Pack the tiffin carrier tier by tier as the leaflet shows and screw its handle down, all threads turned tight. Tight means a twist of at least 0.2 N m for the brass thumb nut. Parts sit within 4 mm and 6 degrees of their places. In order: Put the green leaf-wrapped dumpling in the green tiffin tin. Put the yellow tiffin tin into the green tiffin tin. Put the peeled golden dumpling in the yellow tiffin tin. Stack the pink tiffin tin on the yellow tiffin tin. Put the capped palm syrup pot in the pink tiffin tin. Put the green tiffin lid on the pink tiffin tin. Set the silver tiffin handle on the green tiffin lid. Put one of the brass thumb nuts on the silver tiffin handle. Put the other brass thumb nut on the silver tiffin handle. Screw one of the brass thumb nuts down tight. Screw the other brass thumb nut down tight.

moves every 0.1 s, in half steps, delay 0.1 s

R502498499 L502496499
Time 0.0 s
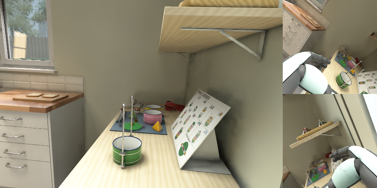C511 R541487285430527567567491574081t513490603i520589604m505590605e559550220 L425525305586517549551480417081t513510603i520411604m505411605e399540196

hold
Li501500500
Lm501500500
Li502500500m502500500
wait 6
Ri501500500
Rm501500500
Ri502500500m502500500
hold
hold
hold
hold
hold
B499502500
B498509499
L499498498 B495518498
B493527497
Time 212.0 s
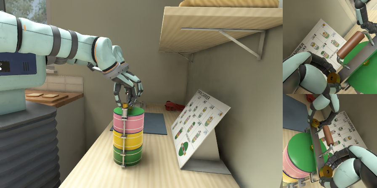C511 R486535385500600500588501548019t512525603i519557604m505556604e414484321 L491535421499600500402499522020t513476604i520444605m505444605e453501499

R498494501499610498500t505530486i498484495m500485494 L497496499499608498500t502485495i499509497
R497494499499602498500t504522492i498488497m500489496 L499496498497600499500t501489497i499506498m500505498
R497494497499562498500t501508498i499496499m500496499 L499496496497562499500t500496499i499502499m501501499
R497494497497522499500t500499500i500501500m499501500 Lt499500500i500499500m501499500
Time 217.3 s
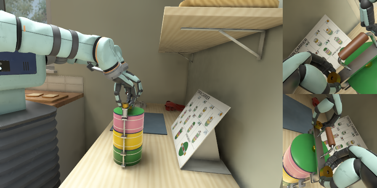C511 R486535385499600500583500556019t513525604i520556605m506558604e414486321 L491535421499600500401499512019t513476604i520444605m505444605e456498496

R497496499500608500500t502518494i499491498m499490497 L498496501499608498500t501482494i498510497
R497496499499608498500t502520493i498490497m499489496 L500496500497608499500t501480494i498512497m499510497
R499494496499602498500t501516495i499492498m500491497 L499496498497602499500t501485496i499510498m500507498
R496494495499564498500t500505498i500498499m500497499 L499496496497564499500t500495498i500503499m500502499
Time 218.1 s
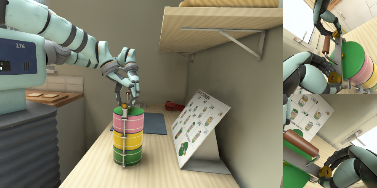C511 R486535385501600500592499461023t514523604i520558605m505558605e417471338 L491535421500600500456500590023t514478604i520442605m505443605e448503506

R498498501501490502500t499499499m500501500e500500500 L496496500500490500500i500498500m500497500
R496498501500454500500 L498498501500454500500t500501499
R496498500500414500500i500499500 L497498499502414499500t500502500e508490493
R494496496502396499500t500498500i500499500 L496494495502398499500i500499500m500499500
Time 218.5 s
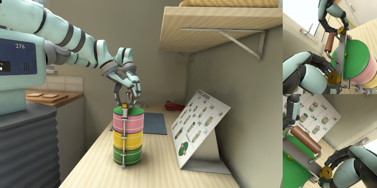C511 R486535386500600499599500485026t513522603i520560605m505560605e417471334 L491535422499600501435499576027t513479604i520440605m505440605e448501506

R496496495503392501500 L496494495500394500500t500503500
R499498496503392501500t500498501i500501500m500501500 L497496497499392498500t500502500m500499500
R499498498504400499500t500500501i500502501 L497496499501400497500t500498500i500502500m500502500
R498498501503438497500t500502501m500501501 L500496500501440497500t500496500i500504500m500504500
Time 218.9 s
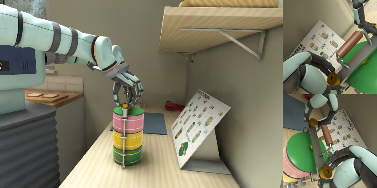C511 R486535385499600499579501561028t513520604i520560605m505560605e414482322 L490535421499600499400499506031t513482604i520439605m505439605e454499498

Rt500504501 L498496501502480499500
Rt501509498i499495499m500495499 Lt500497500i500504500m500504500
R494496502500508500500t500501500i500497500m500498500 L494496502502508499500t500497500i500501500m500501500
R496496500500546500500i500494500m500495500 L496496500500546500500t501485496i499506498m500505498
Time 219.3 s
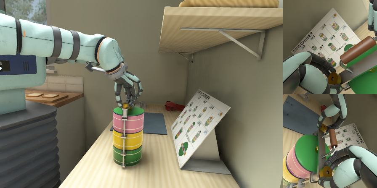C511 R486535385500600500568500573023t513524604i520559605m505559605e414487321 L491535421500600500401500489023t513479604i520443605m505444605e458497493

R497496499500586500500t501511497i499495499m500496499 L497498499500586500500t502476492i498510497m500510496
R496496501500604500500t503524491i498490497m500490496 L498498501500604500500t502475490i498511496m500511495
R496496501500608500500t503528488i498487495m500487494 L498496501500608500500t502474489i498513496m499514494e463518548
R499496498500608500500t503523491i498489496m500489495 L498496501497610499500t501473489i498515496m499515494
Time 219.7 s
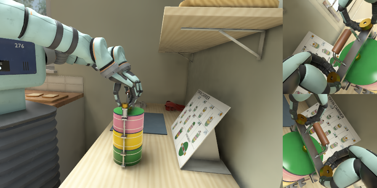C511 R485535385499600500598501519019t512526604i520557605m505558605e415477324 L490535421499600501413498550018t515475603i519444604m505444604e451499503

R499494498499600498500t502517495i499491498m499491497 L499496498497602499500t500481493i499511497m500511496
R499494496499562498500t501506499i499498500m499497500 L499494498497562499500t500494498i500504499m501504499
R497494497499522498500t500500499i500501500m500501500 L499496498497522499500t500501500i500499500m501499500
R496494495t500499499i500502500m500502500 Lt500501500i500499500m500499500
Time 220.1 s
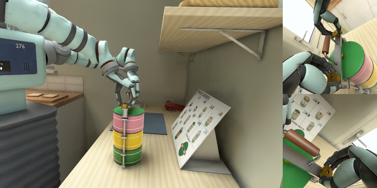C511 R486535386500600501592500462020t512525604i520557605m505557605e417470338 L491535422500600500455500589019t515475604i520444605m505444605e448502506

Rt500499500i500503500m500503500 L497496497500498500500t499501500i500498500m500498500
Rt500499500i500503500m500503500 Lt499501500i500497500m500497500
Rt500499500i500503500 L497496499t499501500
Rt500499500i500501500m500501500 Li500499500
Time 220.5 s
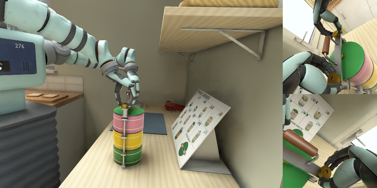C511 R486535385500600500592500461026t513522604i520560605m505561605e417470338 L491535421500600500455500589025t515478604i520441605m506441605e448502506

Lt500501500
Lt500501499
hold
R496498500500474500500t500498500 L497496499502476499500
R496498500500430500500t500497500e491516441 L496498500502432499500
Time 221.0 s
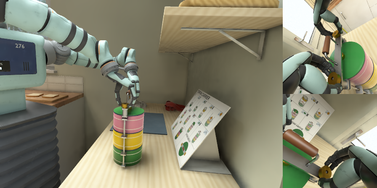C511 R486535385500600500593500464027t513521604i520561605m505561605e417470338 L491535421500600500453500588027t515480603i520441605m506440605e448502506

R496498495500402500500t500497500i500501500 L495496498500402500500t499501501m500499500e513492484
R496496495501392502500t500497500 L496494495500394500500t499502501i500499500
R497498497503392501500 L498496494500392500500
R499498498502392499500 L499496498502390499500
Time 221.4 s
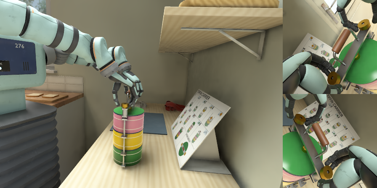C511 R485535385499600499594502535031t513518604i520562605m505561605e415476325 L490535421499600500406499535029t514481604i520440605m506439605e451500503

R501498497504416499500t500504500i500495500m500495500 L498496501503416497500t499496500i500504500m500504500
R500498500504460499500 L498496501503462497500
Li500504500m500504500
Rt500501500i500499500m500499500 Li500501500m500501500
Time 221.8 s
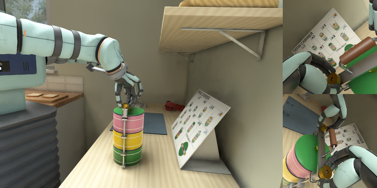C511 R486535385500600500566500575024t513521604i520558605m505557605e414487322 L491535421500600500401500487024t513479604i520443605m506442605e458497493

R496496500500526500500t501507499i499496499m500497499 L494496500500526500500t501486496i499506498m499505498
R495496498500568500500t502518495i499491498m500492497 L495498498500568500500t502473490i498512496m499511495
R495496498500596500500t502519494i499491497m500491496 L496498500500596500500t503470487i498516495m499514494
R496496500500606500500t502518494i499490497m500491496 L496496501500608500500t502474489i498514496
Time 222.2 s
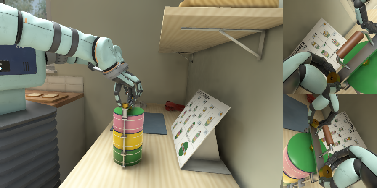C511 R486535385499600500587501549019t512525604i520557605m505556605e414482321 L491535421499600501402499520018t514475603i519444605m505444604e455498497

R496496501499608498500t503519493i498487496m500488496 L498496501498610501500t501475489i498515495m500514494e466514541
R498494501499610498500t503520493 L498496501497610499500t500478491i498514495m500513495
R497494499499584498500t502510497i499494498m500494498 L497494499497584499500t500488496i500507498m500507498
R497494499497540499500t500501500i500501500m500501500 L499494498497538499500t500499500i501500500m500500501
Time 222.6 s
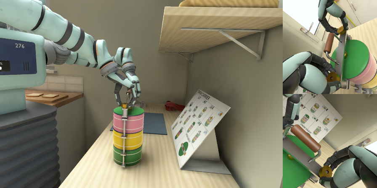C511 R486535385500600501596500472018t512525604i520555605m506555605e416469334 L491535422500600501446499584017t515474604i519445605m504444604e448501506

Rt500499500i500502500m500502500 Lt500501500i500499500m500499500
R495496498500500500500i500503500m500502499 Lt499501500i500498500m500498500
Rt501499499i500503500m500503499 Lt499501499i499498500m500498499
R497498499500498500500t501498500i500503500m500503500 Lt499502500i500497500m500497500
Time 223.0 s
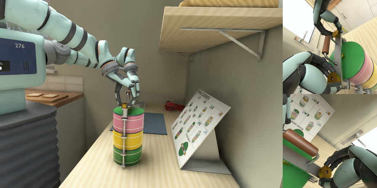C511 R486535385500600500593500463023t512522604i521558605m506557604e417468339 L491535421500600500454500589022t515477604i520443605m504442605e448502506

R497498499500474500500 L497498499500474500500m500498500
R497498499500432500500i500501500 L496498500500430500500t500502500m500499500
R497496497500402500500t500498500 L495496498500404500500t499503500
R496496495500394500500t500497500i500501500m500501500 L496496495502396499500m501499500
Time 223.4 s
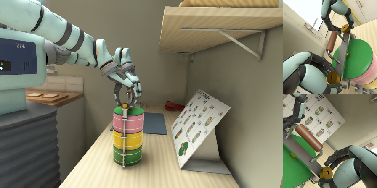C511 R486535386499600499600501496027t512520604i521560605m506560605e416470333 L491535422499600500427500568026t515479604i520440605m504440604e448500507

R496498495502394499500 L496496495502392499500i500499500
R499498496502392499500m500501500 L497496499500392500500t499502500
R500496500504416499500t500504500i499496500m500496500 L500496500501418497500t499497501i500504501m501503501
R498498501504460499500 L500496500503462497500
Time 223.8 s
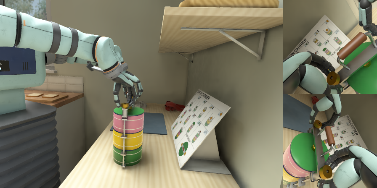C511 R486535385500600499573501568031t512518604i521561605m506561605e414483321 L490535421499600499400499496030t514481604i520439605m505439604e456497497

R496498501 L496496501502492499500i500505500m500504501
R494496502500502500500t500499500i500501500m500501500 Lt500497499i500503499m500501499
R494496500500526500500t501509498i500496499m499496499 L494496502501526502500t500488497i499506498m500505498e489518515
R495496498500568500500t503525491i499488497m499488496 L496498500501568502500t501485496i499507498m500506498
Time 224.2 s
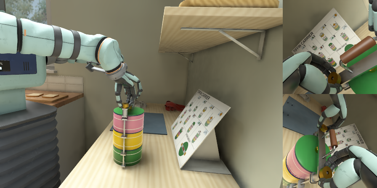C511 R486535385500600500569500573025t512521604i520558605m506558605e414487321 L491535421500600500400500490023t513478604i520443606m505443605e458496493

R497496497500596500500t505537482i498481494m499481492 L496498500500596500500t501483494i499510497m500508497
R496496501500606500500t505533484e508426548 L496496500499606498500t502481494i499511497m499508497
R496496501500608500500t505530486m500484493 L496496500499610498500i499513497m499509497
R497494499500610500500t505526489i497486496m499487495 L497496499498610501500t502483494
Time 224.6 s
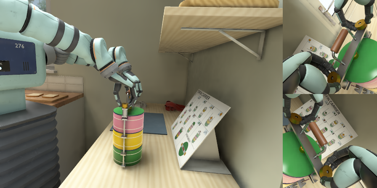C511 R486535385499600500600501510017t511526603i521556605m505555604e415473326 L490535421499600501418499558019t513475604i520444605m505444604e450500504

R497494499497584499500t503514496i498493499m499493498 L499496496497584499500t501492498i499506499m500504499
R497494499497538499500t500501500i500501500m499500500 L499496496497538499500t500500499i499500500m501499500
Rt500499500m500501500 Lt500501500i499499500m501498500
R496496495i500502499m501502499 Lt499501500i500498500m501497500
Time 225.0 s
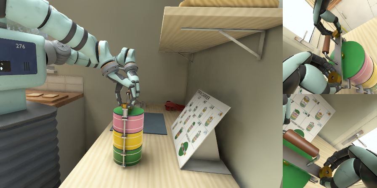C511 R486535385500600500593500463020t510524604i521557605m505556605e417467339 L491535422500600500455500589021t513477604i520443606m505444605e448501506

Rt500499499i500502499m500502499 Lt499501500i500497499m500497500
Rt500499499i500503500m500503500 Lt500501500m500497500
Rt500497499i500503500m500503500 Lt500502500i500497500
Rt500498500i500501501
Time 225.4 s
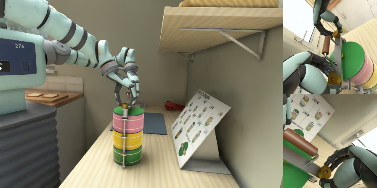C511 R486535385500600500593500463024t511522603i521559605m505558604e417467340 L491535421500600500454500589026t512479604i520440605m505441605e448501507

Rt500498500
Rt501498501i500500501m500501501 Lt500502500i500499500m500499500
Rt502497501i500501500m500501501 Lm500498501
Ri499501500m500501501 Lt500502500
Rm500501500
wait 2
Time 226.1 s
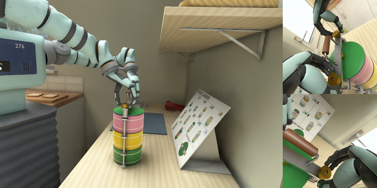C511 R486535385500600500593500463031t512518604i520561605m505561605e417467340 L491535421500600500454500589031t512482604i520438605m505439605e448501507

R496498500500454500500 L497498497500454500500
R496498500500408500500 L497498497500408500500e508490493
R495496493502394499500 L496494495500394500500
R495496493502392499500t500499500 L496494495502392499500
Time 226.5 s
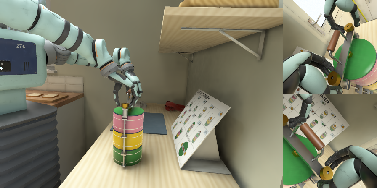C511 R486535386499600499600501506031t512518604i520561605m505561605e416470331 L491535421499600500421499561032t512482604i520438605m505439605e449500506

R499498496502390499500 L497496497502390499500
R500498500502398499500t500502500i500497500m500498500 L500496500501398497500t500498500i500503500m500503500
R500498500502438499500t500505500i500495500m500495500 L501496502501438497500t500495500i500506500m500505500
R498498501502478499500i500495500 L497494503m500506500
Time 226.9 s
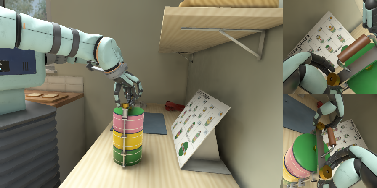C511 R486535385500600499569500573030t512518604i520560605m505561605e414484322 L491535421499600499401499490030t512482604i520440606m505440606e457497494

Rt500504500i500498500m500495500 L493494505502498499500t500496500i500504500
R494496502500510500500i500498500m500499500 L494496502502508499500i499502499m500501499
R496496500500548500500t501512497i499493498m500495498 L495498498502546499500t501490497i499505498m500504497
R497498497500586500500t502520493i499490497m500491496 L497498497500586500500t501483495i499508498m500507497
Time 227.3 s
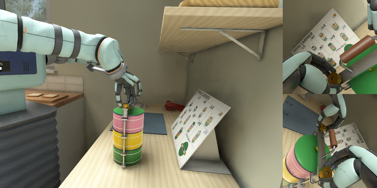C511 R486535385500600499571501570023t512522604i520557605m505557605e414485322 L490535421499600500400499493022t513478604i520444605m505444605e458496493

R496496500500602500500i499490497e506420538 L496496501498604501500t501482494i499509498m500508497
R496496500500606500500t502520493i499488497m499488496 L496496501499608498500t501479493i499510497m499510496
R497496499499610498500t502520493 L498496501499610498500t501481493e472516532
R497494497499602498500t502519494 L499494498497602499500i498512497m499512496
